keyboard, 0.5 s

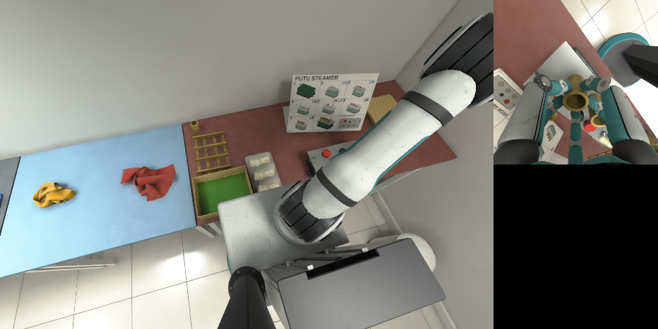R 533 762 420, 0 100 0, -99 0 -17, 35, tips 0 -25 146, 24 -8 147, 15 21 146, -15 20 146, -24 -8 146. Base. Camera 937, 0 90 43, 100 0 0

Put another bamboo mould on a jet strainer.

> f9 s1 z4 thumb 0 -12 5 index 18 -7 9 middle 10 15 7 ring -12 16 8 little -18 -6 8
